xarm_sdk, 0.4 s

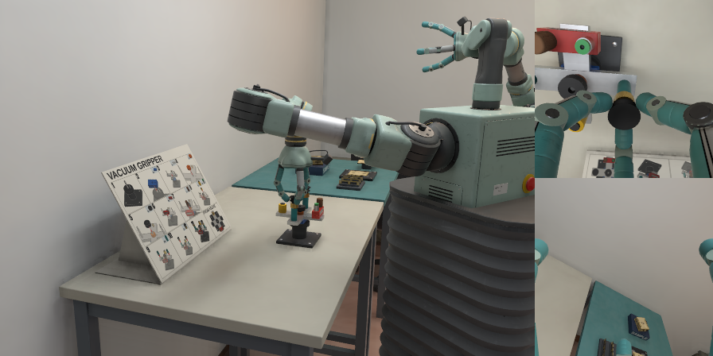R 423 -218 561, 82 57 -7, 58 -81 12, 142, tips 0 -82 147, 71 41 147, -71 41 147. L 388 295 149, 0 0 -100, -96 26 0, 27, tips 0 22 147, 18 -10 147, -18 -11 147. Base. Camera -740 1062 538, 83 -50 -24, -51 -86 1
right.set_servo_cartesian([423.4, -217.6, 561.2, 120.1, -81.9, 95.3])
right.set_gripper_position(850)
right.move_thumb(0.0, -81.8, 146.7)
right.move_index(70.7, 40.8, 146.7)
right.move_middle(-70.7, 40.8, 146.7)
left.set_servo_cartesian([387.6, 294.6, 149.1, 179.9, 0.0, -105.2])
left.set_gripper_position(160)
left.move_thumb(0.0, 21.7, 146.6)
left.move_index(18.5, -10.4, 146.8)
left.move_middle(-18.3, -10.7, 146.8)
base.move(0.0, 0.0, 0.0)

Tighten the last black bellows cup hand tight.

right.set_servo_cartesian([423.6, -217.5, 561.1, 120.8, -81.9, 94.5])
left.set_servo_cartesian([387.8, 294.9, 148.5, 179.9, 0.0, -105.2])
left.set_gripper_position(212)
left.move_thumb(0.0, 25.2, 146.0)
left.move_index(21.8, -12.6, 146.2)
left.move_middle(-21.3, -12.6, 146.2)
base.move(0.1, 0.0, 0.0)
